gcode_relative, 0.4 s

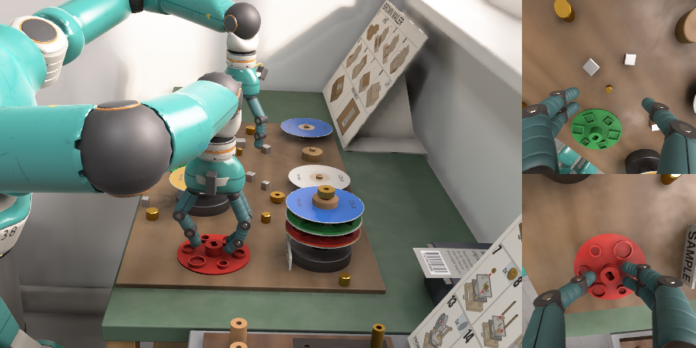R 457 -11 36, 0 1 -100, 100 0 0, 37, tips 0 -28 145, 12 27 147, -12 27 147. L 454 381 61, 0 0 -100, 80 -60 0, 90, tips 0 56 146, 12 -50 147, -12 -51 147. Base. Camera 571 -882 567, -5 90 -43, 100 7 5

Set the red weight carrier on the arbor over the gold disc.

T1 G91 G1 X0.1 Y0.4 Z-0.9 A0.0 B0.0 C0.0 S37.0
T2 G91 G1 X0.0 Y0.0 Z0.0 A0.0 B0.0 C0.0 S62.9
T2 M100 (thumb) 0.0 -10.3 0.1
T2 M100 (index) 0.0 13.8 0.0
T2 M100 (middle) 0.0 13.6 0.0
